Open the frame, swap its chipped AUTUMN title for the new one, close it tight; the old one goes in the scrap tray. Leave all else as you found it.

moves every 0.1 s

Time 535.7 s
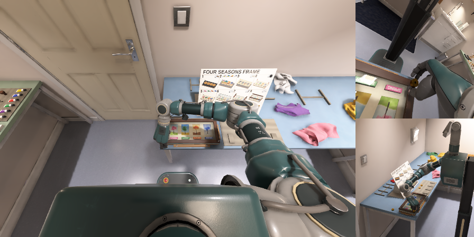C562 R482665304500600500488500401028t520525624i524568625m506568625r490540562l478539557e557595307 E500562

R496499501500445499500e450487516
R494500501500445499500t490500500r500500501e451486513
R492500500500446500500e455487509
R491499498500456500500t481495501
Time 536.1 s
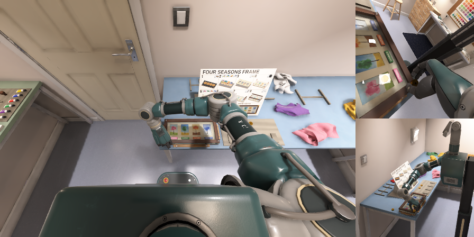C562 R481665304499600499561500421026t518528624i524570625m506569625r490540564l478539558e539590312 E500562

R493500498500469499500t483493501
R499500500500483499500t495497500
Rt503500500
Rt505501500i500494499
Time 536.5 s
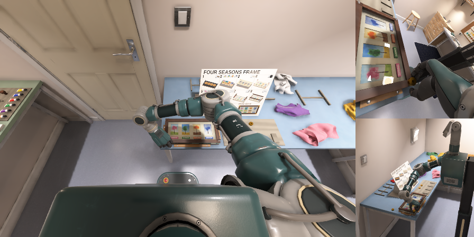C562 R481665304500600499576499435030t511524624i524571625m506569625r490540564l478539558e533589313 E500562

hold
Ri500495500
Rt502501500i500498500m500499500r500500502l501500502
R500500501501500500500t502504500i500499500m500496500
Ri500501499
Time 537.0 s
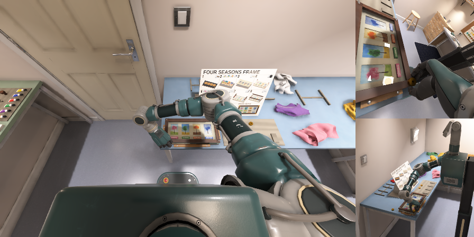C562 R481665304500600499576500435026t515527624i523571626m506567625r490540565l479539559e533589313 E500562

R500500501501503500500t501504500m500496500
R500500500501506500500t501500500i500498500m501500500
R501500499501515499500t501506498i500494499m500498499r500500499l500500499
R501499499500526500500t502515495i499490498m500494497r500500497l500500497
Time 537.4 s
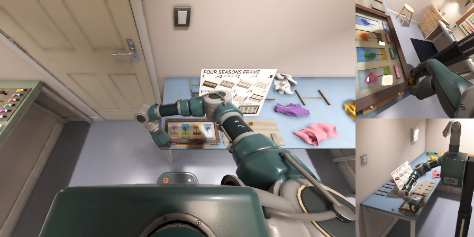C562 R481665304500600500568500427024t514528624i523569625m506565625r490540566l479539559e536590313 E500562

R502500499500538500500t503524492i499488497m499490496
R503500498500547500500r500500497e535509494
R502499498500551500500t504520493i499489497m500493498r500500497l501500498
R503499497500553500500t506521493i498488497l501501498
